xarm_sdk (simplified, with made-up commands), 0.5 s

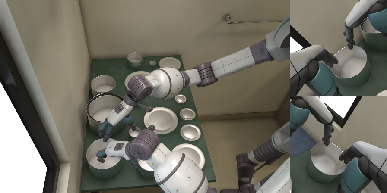R 785 67 147, 0 3 -100, 87 49 1, 119, tips 21 -14 152, 30 130 154, 5 130 155. L 760 213 147, 1 -4 -100, -98 18 -2, 119, tips 21 14 152, 30 -130 154, 6 -130 154. Base. Camera 603 769 1141, 6 -69 -72, -100 -9 0
right.set_servo_cartesian([784.9, 67.2, 147.4, 179.2, -1.6, 119.6])
right.set_gripper_position(850)
right.move_thumb(21.3, -13.8, 151.8)
right.move_index(29.9, 129.6, 153.6)
right.move_middle(5.4, 130.4, 154.6)
left.set_servo_cartesian([760.5, 213.0, 147.3, -179.1, -2.3, -100.3])
left.set_gripper_position(850)
left.move_thumb(21.3, 13.8, 151.8)
left.move_index(29.9, -129.6, 153.6)
left.move_middle(5.6, -130.0, 154.4)
base.move(0.0, 0.0, 0.0)

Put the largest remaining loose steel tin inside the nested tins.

right.set_servo_cartesian([785.0, 67.3, 141.4, 178.9, -1.8, 119.6])
right.move_thumb(21.2, -13.5, 151.9)
right.move_index(30.0, 129.5, 153.6)
right.move_middle(5.4, 130.6, 154.6)
left.set_servo_cartesian([760.6, 213.4, 141.6, -179.1, -2.1, -100.3])
left.move_thumb(21.3, 13.5, 151.9)
left.move_middle(4.9, -129.9, 154.4)
base.move(0.0, -0.1, 0.0)
